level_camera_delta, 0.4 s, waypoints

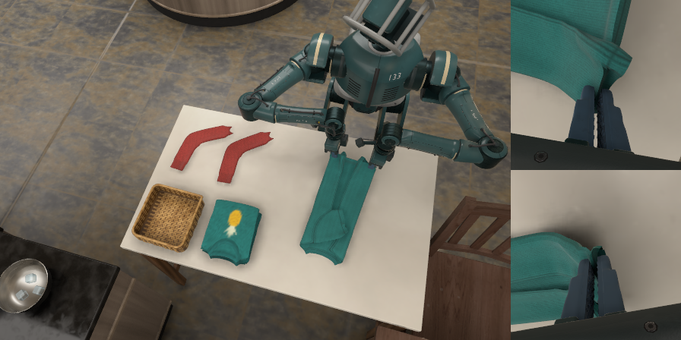R 198 1322 747, 10 99 -9, 37 5 93, 6. L 330 1325 694, -12 99 0, 37 5 93, 5. Base. Camera 1407, -7 88 46, 100 8 0

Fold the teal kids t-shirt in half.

R490466475497500502499 L488467473497500501499 B500500500
